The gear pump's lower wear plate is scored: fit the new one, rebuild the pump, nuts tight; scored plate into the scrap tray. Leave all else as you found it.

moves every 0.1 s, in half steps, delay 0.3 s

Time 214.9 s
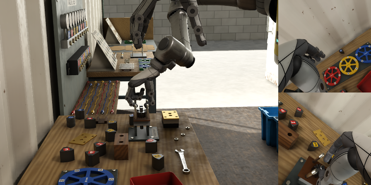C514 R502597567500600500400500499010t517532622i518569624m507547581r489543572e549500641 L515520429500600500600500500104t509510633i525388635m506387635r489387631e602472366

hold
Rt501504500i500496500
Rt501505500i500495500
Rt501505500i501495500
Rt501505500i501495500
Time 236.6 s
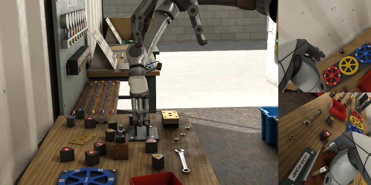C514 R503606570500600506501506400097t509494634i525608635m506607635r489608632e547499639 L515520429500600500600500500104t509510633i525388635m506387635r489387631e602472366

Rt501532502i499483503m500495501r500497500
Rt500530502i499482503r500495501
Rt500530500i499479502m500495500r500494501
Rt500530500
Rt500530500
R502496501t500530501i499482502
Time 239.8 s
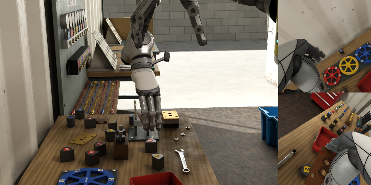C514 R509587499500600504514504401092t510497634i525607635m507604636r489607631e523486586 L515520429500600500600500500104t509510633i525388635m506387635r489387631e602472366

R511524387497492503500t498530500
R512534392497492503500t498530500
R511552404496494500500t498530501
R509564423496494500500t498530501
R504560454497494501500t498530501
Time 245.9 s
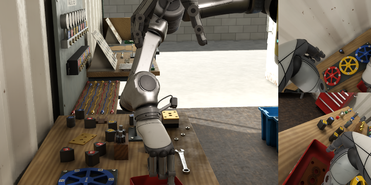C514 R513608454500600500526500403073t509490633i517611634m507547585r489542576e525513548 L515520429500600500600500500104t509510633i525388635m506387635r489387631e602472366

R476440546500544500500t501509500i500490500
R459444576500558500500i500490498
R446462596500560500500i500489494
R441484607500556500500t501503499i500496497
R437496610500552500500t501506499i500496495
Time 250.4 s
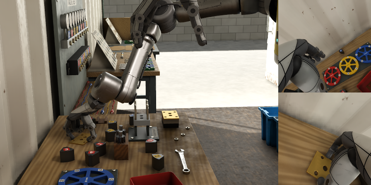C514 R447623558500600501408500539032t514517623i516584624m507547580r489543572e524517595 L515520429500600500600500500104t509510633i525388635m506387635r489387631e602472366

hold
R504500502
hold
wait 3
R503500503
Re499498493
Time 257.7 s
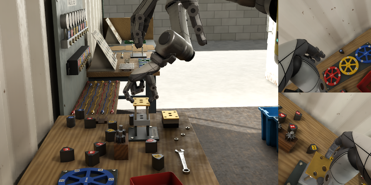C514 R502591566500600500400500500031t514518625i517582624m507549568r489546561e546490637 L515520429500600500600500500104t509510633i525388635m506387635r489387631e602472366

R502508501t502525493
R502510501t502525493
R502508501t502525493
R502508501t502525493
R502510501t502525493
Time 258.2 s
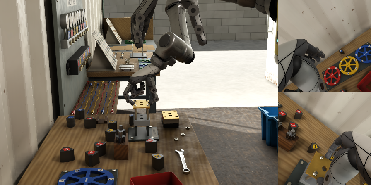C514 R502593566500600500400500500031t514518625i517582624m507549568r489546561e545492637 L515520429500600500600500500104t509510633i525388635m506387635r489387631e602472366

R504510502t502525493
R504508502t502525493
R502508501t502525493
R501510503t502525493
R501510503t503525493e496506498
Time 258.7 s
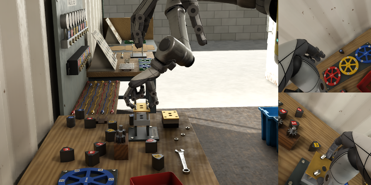C514 R502596566501600500400501500031t514518625i517582624m507549568r489546561e545495637 L515520429500600500600500500104t509510633i525388635m506387635r489387631e602472366

R502508501t503525493e494504493
R504508502t503525493e495504496
R504508502t503525493e496508494
R502508501t503525493e496510494
R502510501t503525493e495508496
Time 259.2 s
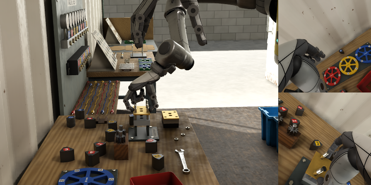C514 R502599566500600500400500500031t514518625i517582624m507549568r489546561e544497636 L515520429500600500600500500104t509510633i525388635m506387635r489387631e602472366

R502508501t503525493
R502508501t503525493
R502510501t503525493
R502510501t503525493
R504508502t503525493
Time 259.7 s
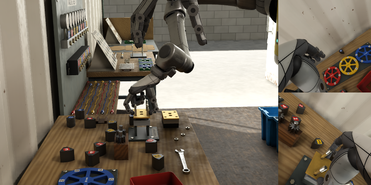C514 R502602566500600500400500500031t514518625i517582624m507549568r489546561e543499635 L515520429500600500600500500104t509510633i525388635m506387635r489387631e602472366

R502506501t503525493
R502502501t503525493
Rt503525494
Rt503524494
Rt503524494
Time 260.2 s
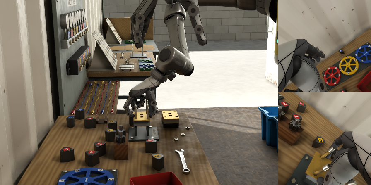C514 R502605566501600500400501500031t514518625i517583624m507549568r489546561e543501635 L515520429500600500600500500104t509510633i525388635m506387635r489387631e602472366

R502498501t503524494
Rt503524494
Rt503524494
Rt503524494
Rt501515497i501485496
Rt500503500i500497500
Rt500499501i500500501
Ri501501501
Ri501502502
Rt500499501i500502502
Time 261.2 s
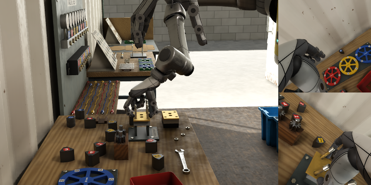C514 R502604566501600500400501500031t514518625i517583625m507549568r489546561e543501635 L515520429500600500600500500104t509510633i525388635m506387635r489387631e602472366

Rt499495504i500504504
Rt498491504i500504503
Rt499495503i500503503
Rt500499500i500501501m500499502r500499502
R502492501t500502499i499500500m500499506r500499505
R502474501t500502499m500498508r500497507
R502464501m500499508r500498507
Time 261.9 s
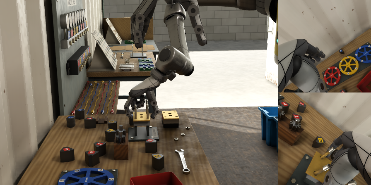C514 R502605566500600501400500500042t512510630i517589630m507549568r489546561e543501635 L515520429500600500600500500104t509510633i525388635m506387635r489387631e602472366

R504476502m500500506r500499505
Rr500500503
Rr500500502
Rm500500501
hold
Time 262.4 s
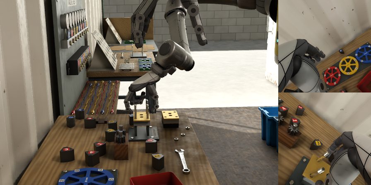C514 R502600566500600500400500500038t513513629i516589630m507547579r489543570e544498636 L515520429500600500600500500104t509510633i525388635m506387635r489387631e602472366

R502496501t500500499i500499499
R502474501t501503496i500496496
R502448501t502507494i500493494e508456508
R500440496500486500500t502509495i500491495e512448507
R495448487500470500500t502509497i501490498e514452508
R486466472500440500500i501491500e511462505
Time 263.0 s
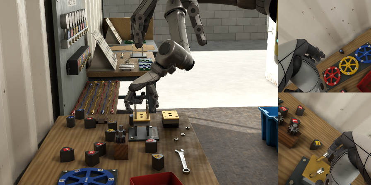C514 R502596565500600500400500500035t513515626i516585627m507547580r489543571e545494637 L515520429500600500600500500104t509510633i525388635m506387635r489387631e602472366

R477484457498410499500t501504500i501494500e502470494
R474498450498394499500t501503500i501494500e487474479
R472500449498390499500t501504500e468474454
R473498447497388501500t501504500
R473498447497388501500t501505500
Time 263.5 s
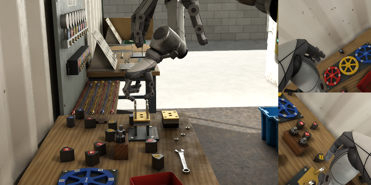C514 R498587558500600501413501451018t516525622i518573624m507547580r489543571e546484636 L515520429500600500600500500104t509510633i525388635m506387635r489387631e602472366

R475500448498388499500t500502500i500498499
R475500448500388500500t501502500i500500499e435524392
R476502450500388500500e441568405
R479510458501388498500e446590403
R481516463501388498500e450590383
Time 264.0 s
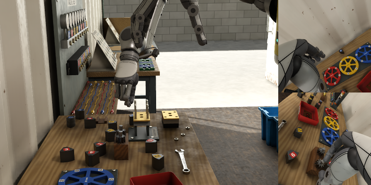C514 R491587544499600500495500400010t516531622i518569624m507547580r489543571e532480614 L515520429500600500600500500104t509510633i525388635m506387635r489387631e602472366

R483520464501390498500e459590367
R487524468503392499500e471588359
R492530473503396499500e487592364
R497526481502416501500e497572394
R501524494502440501500e503552423
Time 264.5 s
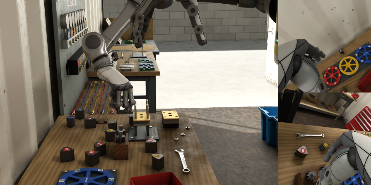C514 R485590534500600499576499435010t517532622i518569623m507547580r489543571e523497592 L515520429500600500600500500104t509510633i525388635m506387635r489387631e602472366

R504514502502466501500e503530453
R506508502e502520475
Re500512485
hold
hold
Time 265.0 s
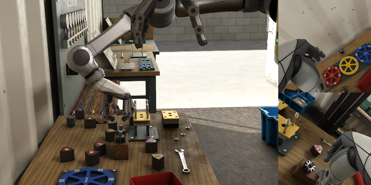C514 R483596530500600499600500496010t517532622i518569623m507547580r489543571e521511570 L515520429500600500600500500104t509510633i525388635m506387635r489387631e602472366

R508512517500502500500
R513526532500504500500
R512534529
R507530514
R505518504
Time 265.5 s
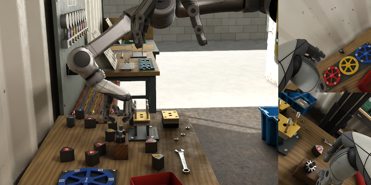C514 R484599532500600500600500495010t517532622i518569623m507547580r489543571e521511572 L515520428500600500600500500104t509510633i525388635m506387635r489387631e602472366

R502504501
hold
R504498502
Rt500502500i500499500
Rt501505500i500496501
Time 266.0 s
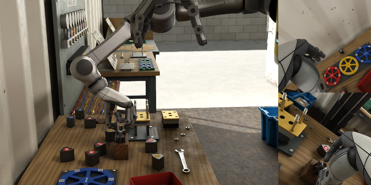C514 R484604534500600500600500495010t517532622i518569623m507547580r489543571e521515572 L515520429500600500600500500104t509510633i525388635m506387635r489387631e602472366

hold
Rt501505500i500495500
Rt501505500i501494500
Rt501505500i501494500
Rt500501500i500499500
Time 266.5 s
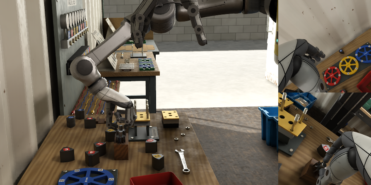C514 R485604535500600500600500495004t517536622i518566624m507547580r489543571e521515572 L515520429500600500600500500104t509510633i525388635m506387635r489387631e602472366

Rt501505498i501495497m500500499r500500499
Rt501510496i502490494m500500497r500500497
Rt501514494i502486492m500500496
R504496502t501513495i502487493r500500497
R504486502t501513495m500500497r500500497
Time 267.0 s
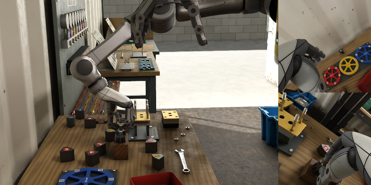C514 R485604534500600500600500495000t518539622i519563624m507547580r489543571e521515572 L515520429500600500600500500104t509510633i525388635m506387635r489387631e602472366

R503476503t501513495m500500497r500500497
R503466503t501509497i502491496m500500497r500500497
R503458503t500506499i501494498m500500497r500501497
R504442502t500507498i501493497m500500497r500501497
R506424507t501509497i502491496m500500497r500501497
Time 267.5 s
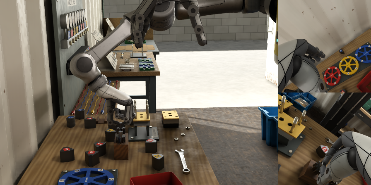C514 R484600535500600500600500494000t518540622i519562623m507547574r489543565e521511574 L515520429500600500600500500104t509510633i525388635m506387635r489387631e602472366

R516418529t501510496i502490495m500500497r500501498
R528424556t501512495i502488494m500501498r500501498
R538448584500498500500t501513495i502487493m500501498r500502499e513432575
R546474600t501513495m500501499
R549492608t501513495m500501499
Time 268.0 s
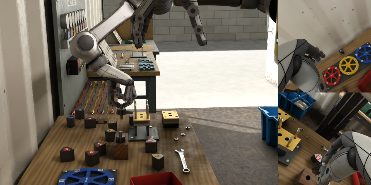C514 R487582540500600500600500495000t518540622i519562624m507547569r489545561e521495584 L515520428500600500600500500104t509510633i525388635m506387635r489387631e602472366

R550498606t501513495i502487493
R546504600t501513495
R542512590e528504573
R528534558e512530542
R512554523e496548509
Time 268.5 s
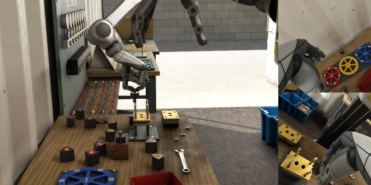C514 R499579565499600500600501496000t518540622i519562624m507549568r489547560e529483608 L515520429500600500600500500104t509510633i525388635m506387635r489387631e602472366

R501556503e488546488
R501546498
R502526501
hold
hold
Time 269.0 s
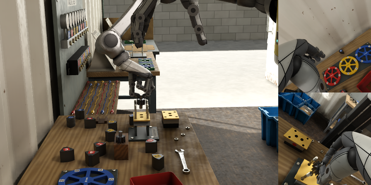C514 R502591573500600500600500495000t518540622i519562624m507549568r489547560e529492612 L515520429500600500600500500104t509510633i525388635m506387635r489387631e602472366

hold
hold
R502502501499500497500
R503506499496500494500
R503508499496500494500
